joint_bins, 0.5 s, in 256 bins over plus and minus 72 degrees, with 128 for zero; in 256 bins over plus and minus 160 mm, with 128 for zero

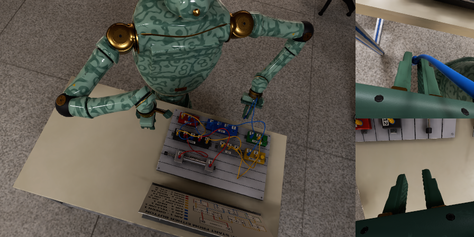R joints 65 51 -57 138 126 -124 51, 331 -172 1063, 6 16 -99, 95 -30 1, 23. L joints 57 84 -122 118 -29 -24 104, 271 354 806, 50 -29 -82, -50 -87 0, 10. Torso joints 388. Base. Camera 768 -259 2083, -39 17 -90, 23 97 9

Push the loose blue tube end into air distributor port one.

128 128 128 128 128 128 128 54 130 150 155 159 225 123 35 1 128 128 128 128
